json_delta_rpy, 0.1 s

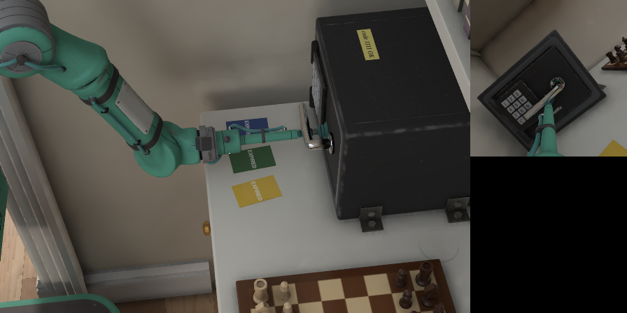R 161 -728 922, 1 -100 0, -86 -1 -50, 40. Camera -791 -514 2021, 64 -3 -77, -10 -99 -5

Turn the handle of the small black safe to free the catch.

{}
